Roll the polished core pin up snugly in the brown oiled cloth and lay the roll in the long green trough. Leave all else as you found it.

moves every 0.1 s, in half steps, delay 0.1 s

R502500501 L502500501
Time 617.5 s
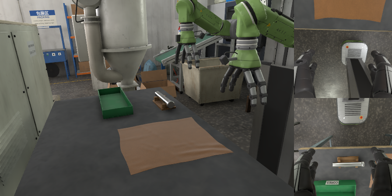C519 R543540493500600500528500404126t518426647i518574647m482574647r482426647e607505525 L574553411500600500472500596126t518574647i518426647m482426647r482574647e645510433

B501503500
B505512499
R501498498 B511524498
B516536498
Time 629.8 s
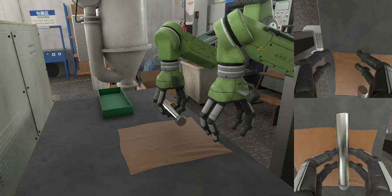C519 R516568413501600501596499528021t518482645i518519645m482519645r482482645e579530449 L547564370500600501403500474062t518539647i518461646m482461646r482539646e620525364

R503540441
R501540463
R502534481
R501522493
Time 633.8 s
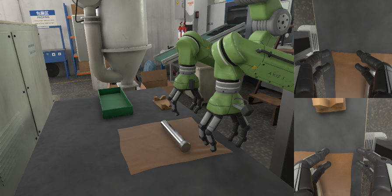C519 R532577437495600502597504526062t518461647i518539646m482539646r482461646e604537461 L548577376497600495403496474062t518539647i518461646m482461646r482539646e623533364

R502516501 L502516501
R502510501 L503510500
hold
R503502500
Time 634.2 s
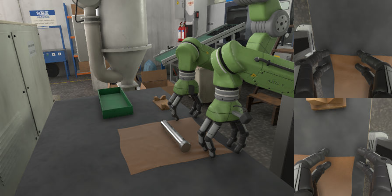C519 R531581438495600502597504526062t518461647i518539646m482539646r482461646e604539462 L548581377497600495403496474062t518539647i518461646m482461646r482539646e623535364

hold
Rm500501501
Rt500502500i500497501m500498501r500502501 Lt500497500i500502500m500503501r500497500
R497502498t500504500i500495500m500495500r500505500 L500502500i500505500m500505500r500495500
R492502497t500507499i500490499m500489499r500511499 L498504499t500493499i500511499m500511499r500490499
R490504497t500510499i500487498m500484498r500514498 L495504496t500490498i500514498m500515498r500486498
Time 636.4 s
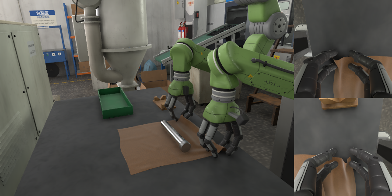C519 R526581436495600502597504526024t518481647i518521646m482522647r482480647e599539460 L545581376497600496403496474024t518520647i518480646m482478646r482520646e621535364

Rt500505500i500496500r500505500 Lt500495500i500505500m500505500r500495500
Rt500505500i500496500m500495500r500505500 Lt500495500i500505500r500495500
Rt500505500i500496500m500494500r500505500 Lt500495500i500505500m500506500r500495500
Rt500505500i500496500m500499500r500505500 Lt500495500i500505500r500495500
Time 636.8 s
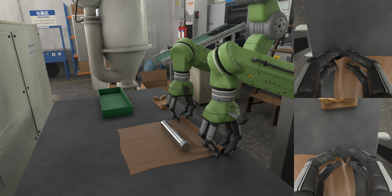C519 R526581436495600502597504526013t518487647i518516646m482521647r482486647e599539460 L545581376497600496403496475012t518513647i518485646m482479647r482514646e621535364

Rt500505500i500496500r500505500 Lt500495500i500505500m500506500r500495500
Rt500505500i500496500r500505500 Lt500495500i500505500m500507499r500495500
Rt500505500i500496500r500505500 Lt500495500i500505500r500495500
Rt500505500i500496500m500499500r500505500 Lt500495500i500505500m500508499r500495500
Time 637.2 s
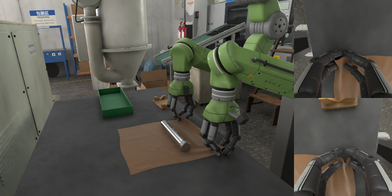C519 R526581436495600502597504526002t518493647i518511646m482522647r482492647e599539460 L545581376497600496403496475000t518507647i518491647m482479648r482509647e621535364

Rt500505500i500496500r500505500 Lt500494500i500506500r500495500
Ri500495500m500499500r500505500 Li500507499m500506500r500495500
Ri500494499m500499500 Li500508499m500507500r500496500
Ri500493499m500500501 Li500508498m500507499r500497500
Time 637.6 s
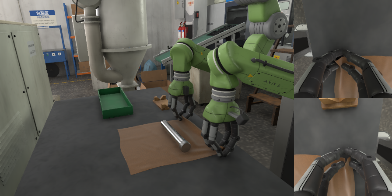C519 R526581436495600502597504526000t518497648i518510648m482522646r482497647e599539460 L545581376497600496403496475000t518504648i518492649m482483647r482503647e621535364

Ri500492499m500500501 Lm500508499
Ri500492498m500499500 Lm500508499
Rt500505497i500493497m500497499r500503498
Rt500509496i500488495m500492498r500508496 Lm500508499
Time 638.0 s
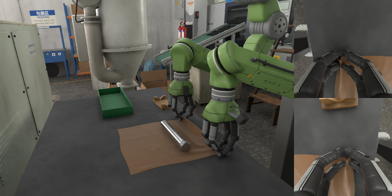C519 R526581436495600502597504526000t518496648i518508649m482522647r482499647e599539460 L545581376497600496403496474000t518505649i518492649m482486648r482502648e621535364

Rt500513494i500484492m500487496r500512494 Lm500509499
Rt500513494i500483491m500487496r500511494
Lm500510498
Lm500511498
hold
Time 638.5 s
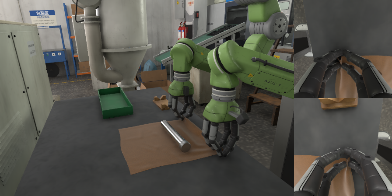C519 R526581436495600503597504526000t518498648i518508648m482519646r482503645e599539460 L545581376497600496403496475000t518505649i518493649m482487649r482503648e621535364

Lm500511498
Lm500512497
Lt500492496i500512495m500512495r500491496
Lt500488494i500517492m500517492r500486493
Lt500486493i500520490m500521490r500482491
Lr500483491
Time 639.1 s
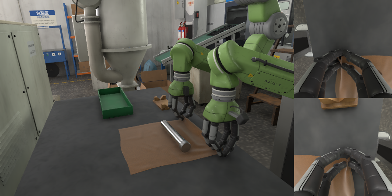C519 R526581436495600502597504526000t518498648i518508648m482519646r482503645e599539460 L545581376497600496403496475000t518504648i518493649m482488649r482503648e621535364

Li500520490
hold
Lm500521491
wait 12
R496492499502496497500 L498496499500496497500
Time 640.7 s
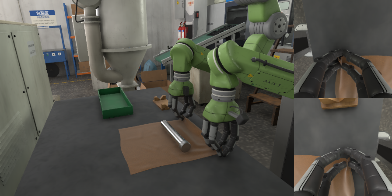C519 R526581436495600502597504526000t518498648i518508648m482519646r482503645e599539460 L545581376497600496403496475000t518504648i518493649m482489649r482502648e621535364

R491480498502492494500 L494484498501494496500
R479460494502492494500 L481462492501492496500
R467448490501494496500 L469448488501494496500
R448448485 L451448482500496497500
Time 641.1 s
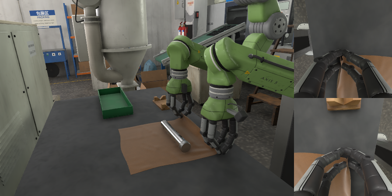C519 R524577436498600504596501529000t518498648i518508648m482519646r482503645e595536458 L543577375499600497404498471000t518504648i518493649m482489649r482503648e618533365

R432458482 L435458476
R421478478 L421478474
R417498475500500500500 L417498473
R429522477e438486479 L429522477
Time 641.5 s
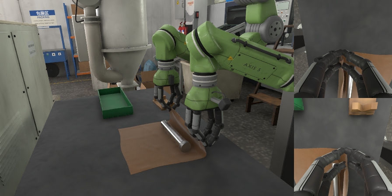C519 R511569432499600504595500531000t518498648i518508648m482519646r482503645e581530453 L531569371501600497405500469000t518504648i518493649m482489649r482503648e604527365

R447538483e460494486 L448538485e472506500
R476544491e484500495 L476544491e481520498
R498540499 L497542498
R509530502 L506530502
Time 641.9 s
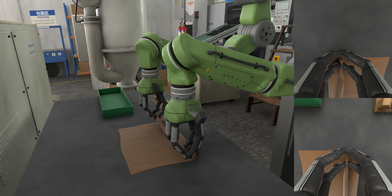C519 R499576428500600504595499531000t518498648i518508648m482519646r482503645e571529450 L519576367502600497405501469000t518504648i518493649m482489649r482503648e594528365

R506518502i500483492m500489496 L508518503m500520491
R503510500t500504497i500490495m500492498r500501498 L504510501t500495496i500511494m500513494r500492495
R498504499t500490499i500504498m500499500r500486501 L500504500t500509498i500496497m500499497r500508498
Rt500486499i500514499m500504501r500475502 L497502498t500517499i500485498m500489498r500519499
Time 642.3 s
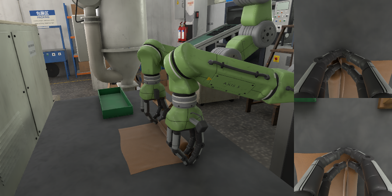C519 R500580428499600504595500531000t518497647i518508648m482519646r482503645e572531450 L520580367501600497405500469000t518504648i518493649m482489649r482503648e595531365

R497500500t500483500i500515500m500506501r500475502 L497500498t500517499i500484499m500487498r500520499
R496498499t500488500r500484501 L497498498t500511500m500488500r500515500
R494498498t500493500r500494500 L496498499i500494500m500495500r500506500
R494494498 L495496496
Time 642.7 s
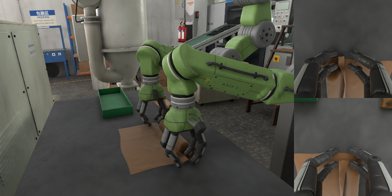C519 R499581428499600504595500531026t518480647i518521647m482522646r482478647e572531450 L519580367501600497405500469026t518522646i518480646m482479646r482522646e594531365

R494488501 L495488496
R492474504 L495472491
R491460505e484488498 L496458489
R487450507e475486496 L496452489497502500500
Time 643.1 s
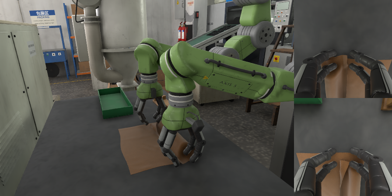C519 R497578428499600504595500531030t518477647i518523647m482523647r482477646e570529450 L517578366501600497405500469029t518523647i518477647m482477646r482523646e593530365

R478448508t500497500i500503500m500503500r500497500e470476496 L498452493495506503500t500503500i500497500m500497500r500503500e492484501
R464458510498502499500t500492500i500508500m500508500r500492500e480484497 L499464504488512506500t500509500i500491500m500491500r500508500e501488508
R450470509498504499500t500487500i500513500m500513500r500486500e448474495 L500478516483518509500t500514500i500486500m500486500r500514500
R439478506498504499500t500487500i500513500m500513500r500487500 L499490524477524510500t500516500i500483500m500483500r500517500
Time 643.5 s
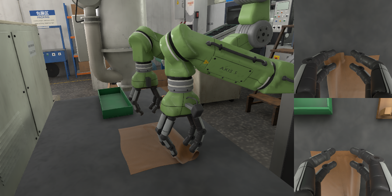C519 R493569429499600503595500531033t518475647i518524647m482524647r482476646e565526449 L516570364499600494404497472033t518525647i518476647m482476646r482525646e592526365

R435484505498504499500r500491500 L500494528474526513500t500517500i500482500m500482500r500518500
R437486506497504500500 L502498530474526513500t500511500
R442486505496504502500 L502498530473526515500m500493500
R456488504 L502498530473526515500
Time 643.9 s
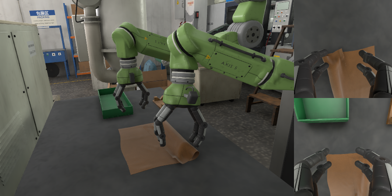C519 R479565431501600502596499528061t518461647i518538647m482538647r482462647e552520448 L515567369487596477401485493076t518546647i518455647m482455646r482546646e596527369

R472492503499502502500 L502498530474528513500
R487494500 L503500528474528513500
L503500528474526513500
R503498500 L503498528475526516500
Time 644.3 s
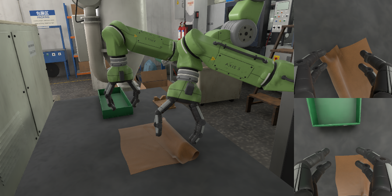C519 R472564431501600500597499526062t518461647i518538647m482538647r482461647e545517447 L515567375473589463404477515079t518547647i518452647m482452646r482548646e602530372

L502498530475528516500
L502500527474528513500
L502500527474526513500
L502500527474526513500
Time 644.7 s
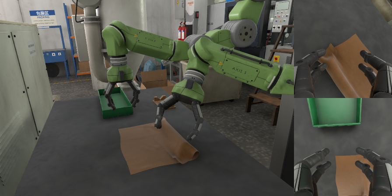C519 R472564431500600500597500526062t518461647i518538647m482538647r482461647e545517447 L514567381456577454412473538079t518547647i518452647m482452646r482548646e608533372

L502500527473528515500
L502500527473528515500
L503500528475526516500
L505500527476526514500
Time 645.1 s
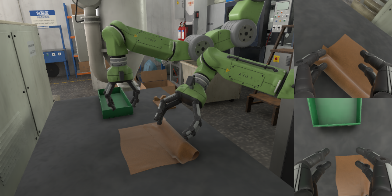C519 R472564431500600500597500526062t518461647i518538647m482538647r482461647e545517447 L514566386440563451424475559079t518548647i518452647m482452646r482548646e612535372

L503498525474528513500
L501500524474528513500
L500500526473526515500
L502500527473526515500
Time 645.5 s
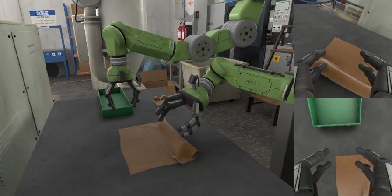C519 R472564431500600500597500526062t518461647i518538647m482538647r482461647e545517447 L513566392426548453439481577079t518548647i518452647m482452646r482548646e617538369

L502498527476528514500
L501500524476528514500
L501500524474528513500
L503500522474526513500
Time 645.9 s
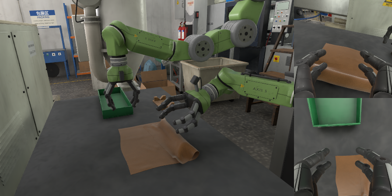C519 R472564431500600500597500526062t518461647i518538647m482538647r482461647e545517447 L513565398414532461456491590079t518548647i518452647m482452646r482548646e620540367

L501500521477524513500
L502500517484518510500
L501500511489512507500
L501498506493508505500
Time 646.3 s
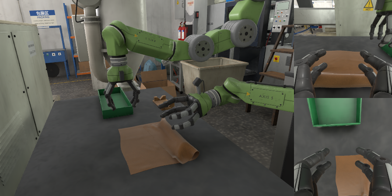C519 R472564431500600500597500526062t518461647i518538647m482538647r482461647e545517447 L512565403406520472472503596079t518548647i518452647m482452646r482548646e622541364

hold
L503498500500500500500
hold
hold
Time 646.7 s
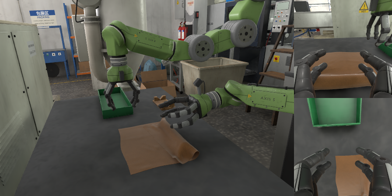C519 R472564431500600500597500526062t518461647i518538647m482538647r482461647e545517447 L512565404405517475475505597079t518548647i518452647m482452646r482548646e623541363

L503508500e500516500
L504518501e500516500
L503528500
L497530498
